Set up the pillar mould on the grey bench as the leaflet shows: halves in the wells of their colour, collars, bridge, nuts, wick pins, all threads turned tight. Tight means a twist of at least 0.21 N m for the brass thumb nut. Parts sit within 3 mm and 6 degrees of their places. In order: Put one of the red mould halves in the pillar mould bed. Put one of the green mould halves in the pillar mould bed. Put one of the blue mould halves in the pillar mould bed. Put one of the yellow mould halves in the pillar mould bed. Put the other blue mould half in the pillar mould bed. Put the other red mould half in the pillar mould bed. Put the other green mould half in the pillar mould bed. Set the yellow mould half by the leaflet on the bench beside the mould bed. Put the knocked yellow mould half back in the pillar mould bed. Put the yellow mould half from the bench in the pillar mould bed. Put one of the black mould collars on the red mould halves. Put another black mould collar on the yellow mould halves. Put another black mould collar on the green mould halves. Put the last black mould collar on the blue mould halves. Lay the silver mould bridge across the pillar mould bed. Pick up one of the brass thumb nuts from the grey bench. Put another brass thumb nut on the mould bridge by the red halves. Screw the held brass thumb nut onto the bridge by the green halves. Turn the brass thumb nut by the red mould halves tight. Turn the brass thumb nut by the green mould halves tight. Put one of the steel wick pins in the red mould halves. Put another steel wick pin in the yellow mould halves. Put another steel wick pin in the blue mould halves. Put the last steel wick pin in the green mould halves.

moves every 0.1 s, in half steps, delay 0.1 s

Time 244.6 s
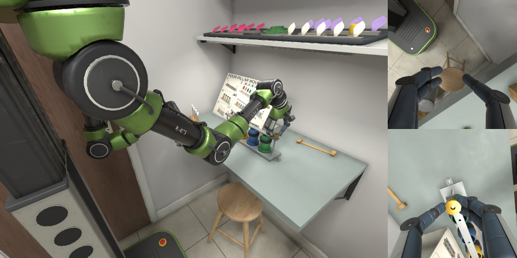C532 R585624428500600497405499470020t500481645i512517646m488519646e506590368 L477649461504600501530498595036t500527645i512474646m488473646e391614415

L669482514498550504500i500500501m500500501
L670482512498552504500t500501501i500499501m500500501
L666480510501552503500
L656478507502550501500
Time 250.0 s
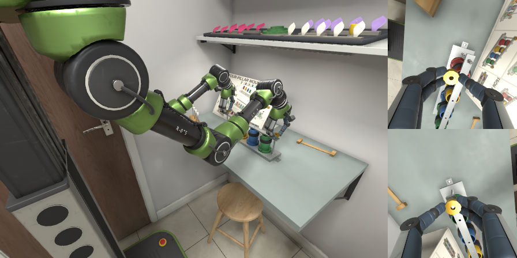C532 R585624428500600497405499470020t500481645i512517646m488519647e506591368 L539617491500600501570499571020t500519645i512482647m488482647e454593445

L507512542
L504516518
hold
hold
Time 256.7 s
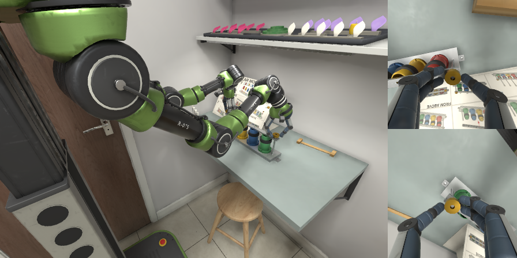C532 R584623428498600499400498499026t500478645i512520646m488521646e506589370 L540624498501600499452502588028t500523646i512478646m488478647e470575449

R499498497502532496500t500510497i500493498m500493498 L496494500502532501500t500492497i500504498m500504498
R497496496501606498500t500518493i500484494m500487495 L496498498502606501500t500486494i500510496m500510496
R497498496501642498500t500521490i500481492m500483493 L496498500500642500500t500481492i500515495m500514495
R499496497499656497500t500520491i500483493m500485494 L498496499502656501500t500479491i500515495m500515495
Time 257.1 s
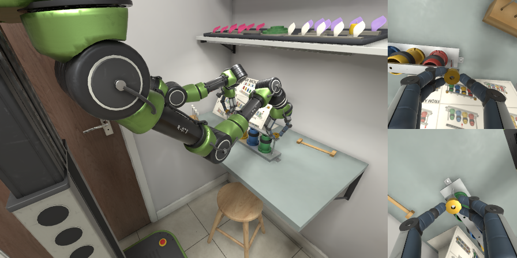C532 R585623428499600500400499502021t500481644i512519646m488518646e506589370 L540624498500600499454501589022t500520645i512481645m488481645e469577448

R499496497499660497500t500515495i500488496m500490497 L498496499503660499500t500483494i500511497m500512497
R497496496496660498500t500505499i500496499m500497499 L499496497503662499500t500495498i500503499m500503499
R497494496496644498500t500498500i500501500m500501500 L501496498504644497500t500501500i500499500m500499500
R499496497496564498500t500497500i500502500m500503500 L500496500504564497500t500502500i500497500m500497500
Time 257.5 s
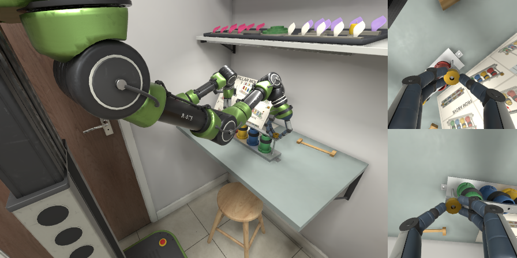C532 R585624428499600502445498583021t500480644i512519646m488517645e515572381 L540624497498600499547502588021t500521644i512483645m488483645e456590446

R499496497498470499500t500497500i500503500m500504500 L499496502502470496500t500502500i500496500m500497500
R497498496497396501500m500503500 L497496501502396496500t500501500m500498500
R497496496498360499500 L496496498501360498500
R498496495498346499500t500499500i500502500m500502500 L499496497503346499500
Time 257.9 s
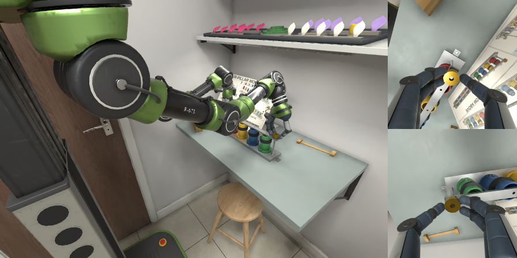C532 R585623428499600501443499582027t500477644i512521646m488521645e514574381 L540624498499600499545501589026t500522644i512480645m488479646e457590446

R498496495499342497500t500502501i500497501m500498501 L498496499503340499500t500498501i500502501m500502501
R499498497499340497500t500502500i500498500m500499500 L498496499504340502500t500498500i500501500m500501500
R499498497500356496500t500511497i500491498m500492499 L497496501504356502500t500489496i500507498m500508498
R501498498502438496500t500521491i500483494m500484495 L497494501504438502500t500480491i500514495m500514495
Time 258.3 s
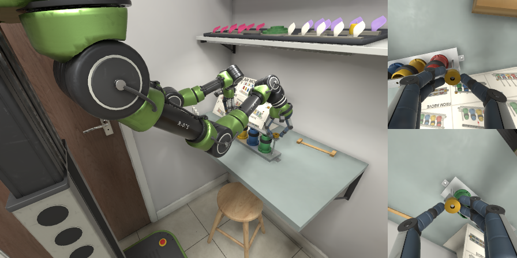C532 R584623428498600499400498499025t500478645i512520646m488520646e506590370 L540624497501600498453502588025t500522645i512480646m488480646e470575449

R499498497502534496500t500527487i500479492m500479492 L496494500502532501500t500475488i500518493m500518493
R497496496501608498500t500521490i500483493m500482493 L496494498502606501500i500518493
R497496496501642498500t500520492i500483494 L496494498500642500500t500476489i500520493m500515494
R497494496499656497500t500519492i500484494m500484494 L496494498502656501500t500477490i500519493
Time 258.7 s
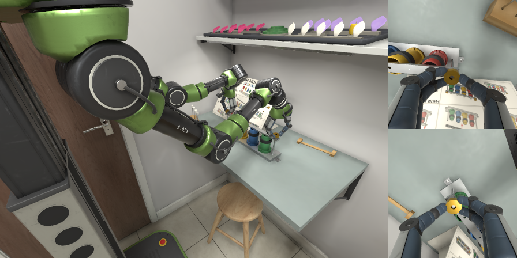C532 R585624428499600500401499512018t500482643i512517645m488518645e507587372 L540624498500600499463501593019t500519643i512482645m488485644e466581447

R497494496499660497500t500514495i500488496m500488496 L496494498503662499500t500482493i500514495m500511496
R497496496497662496500t500505498i500496499m500496499 L496494498504662497500t500494498i500505499m500504499
R497494496496646498500t500499500i500501500m500501500 L498492499505646496500t500501500i500499500m500499500
R497494496496564498500t500498500i500502500m500502500 L497494501505564496500t500501500i500498500m500498500
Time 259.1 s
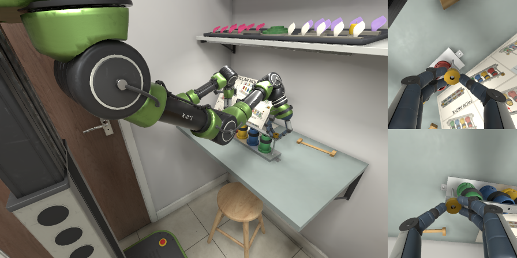C532 R585624428499600502436498577019t500481644i512517645m488518645e513577379 L541624497498600498537503593019t500520644i512482645m488485645e458589446

R500494496496470498500t500498500i500503500m500503500 L498494504504470497500t500501500i500497500m500497500
R499496497498396499500 L497496501503398499500
R497498496498360499500 L497496501503362499500
R497498496498346499500t500501499 L498496499503348499500t500499499
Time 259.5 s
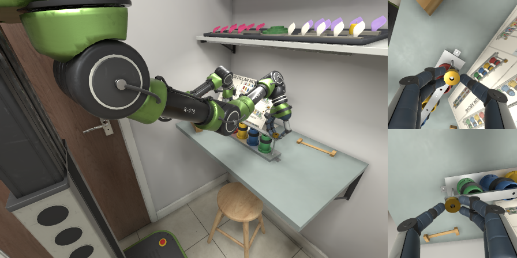C532 R585623428499600501443499582026t500478644i512520646m488520645e514574381 L540624498499600499545502589025t500522644i512479646m488481645e457590446

R497498496499342497500t500503499i500499500m500499500 L500496500503342499500t500498499i500501500m500503499
R500496496499342497500m500499500 L499496502504340500500
R499496497500350496500 L497496501504348502500
R501496498502390496500 L494494499504388502500m500501500
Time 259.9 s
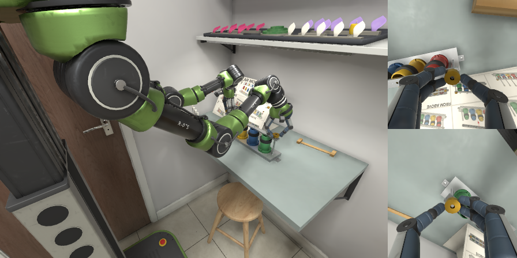C532 R585624428498600500401498510025t500478644i512520646m488520645e507588372 L540624498500600498462502593025t500522644i512479645m488482645e468579448

R499496497502436496500t500502500 Lt500497499
Rt500502500
Rt500501500i500498499
Lt500498500
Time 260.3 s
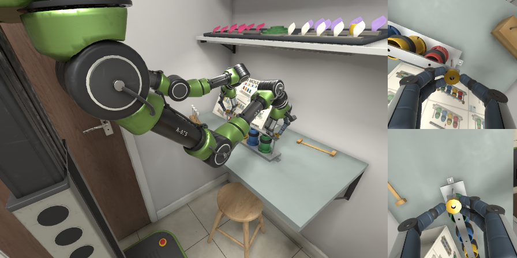C532 R585623428500600500407500463023t500480644i512520646m488520646e506592367 L540624498500600500423500564023t500521643i512480646m488482645e474568451

Lt500498500
R499498497500508500500t500501500i500499500m500499500 L496498498500508500500t500498501i500502500m500501501
R499500497500550500500t500510497i500492498m500491498 L498498499500548500500t500486495i500512496m500511497
R497500496500596500500t500518493i500485495m500485495 L498498499500596500500t500475488i500522492m500520492
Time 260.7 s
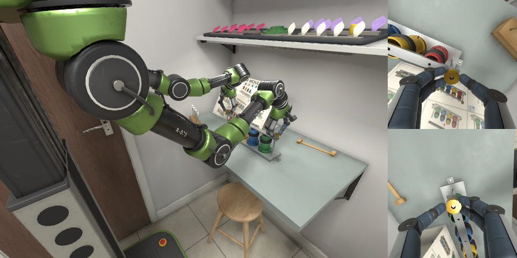C532 R585623428500600500407500464023t500480644i512520645m488520646e506591367 L540624498500600500425500566023t500520644i512479646m488482646e473569451

R497500496500634500500t500520492i500484495m500483494 L498498499500632500500t500473486i500524490m500522490
R497500496501650498500 L498496499500650500500t500474487i500522491m500520491
R499498497499658497500t500520491i500486495m500484494 L498496499503658499500t500477489i500520492m500518492
R499498497497660496500t500516494i500489496m500487496 L498496499503660499500t500483493i500515495m500514495
